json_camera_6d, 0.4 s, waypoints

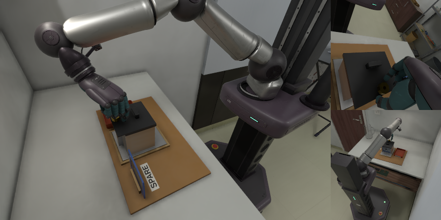R -146 17 514, -3 77 63, 95 22 -23, 22, tips 15 21 124, 15 73 126, 7 43 72, -10 41 61, -22 40 56. Camera 1240, 3 -77 -63
{"arm": {"position": [-0.146, 0.017, 0.514], "rotation": [0.319, -0.593, 0.739, 0.947, 0.224, -0.229], "gripper": 0.022, "thumb": [0.015, 0.021, 0.124], "index": [0.015, 0.073, 0.126], "middle": [0.007, 0.043, 0.072], "ring": [-0.010, 0.041, 0.061], "little": [-0.022, 0.040, 0.056]}}

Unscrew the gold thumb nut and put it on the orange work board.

{"arm": {"position": [-0.146, 0.017, 0.514], "rotation": [0.768, -0.383, 0.513, 0.639, 0.508, -0.577], "gripper": 0.022, "thumb": [0.015, 0.021, 0.124], "index": [0.015, 0.073, 0.126], "middle": [0.006, 0.044, 0.073], "ring": [-0.010, 0.040, 0.066], "little": [-0.021, 0.039, 0.059]}}
